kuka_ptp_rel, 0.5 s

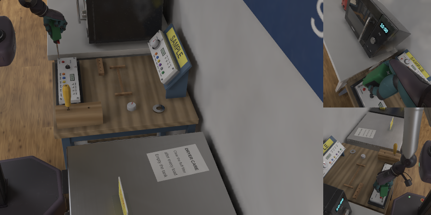R joints -8 37 40 140 43 -40 -38, 324 241 207, 0 3 -100, 90 44 2, 35, tips 21 22 124, 24 73 126, 5 71 125, -10 43 56, -22 42 51. Torso joints 885. Base. Camera 297 -1507 1209, 24 72 -65, 96 -27 5

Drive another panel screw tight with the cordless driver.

PTP_REL {A1 0.54, A2 1.08, A3 0.70, A4 -0.11, A5 -0.05, A6 -0.99, A7 -0.47}
GRIP(20.0)
